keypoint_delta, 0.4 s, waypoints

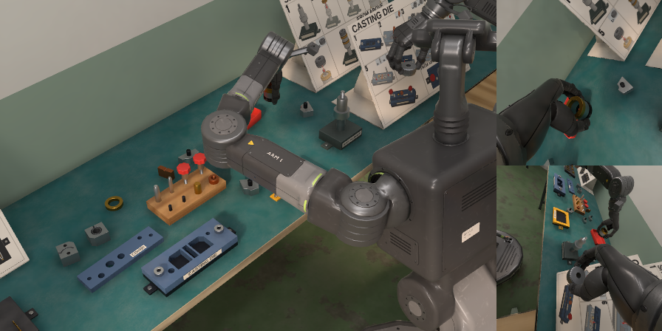R 369 914 1437, 0 100 0, -97 0 -24, 34, tips 16 21 124, 23 69 126, 7 70 125, -10 43 56, -22 42 51. L 14 992 1449, 0 100 -1, 26 -1 -97, 38, tips 16 -19 124, 24 -73 125, 6 -72 125, -10 -42 56, -22 -41 51. Base. Camera 1108, -3 65 76, 100 5 0

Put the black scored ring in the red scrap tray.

R501499500485501496514501504t502529491i499484496m499486495r500500500l500500500 L413541524496500516503499488t501483497i499509498m500508497r500500500l500500500 B500500500
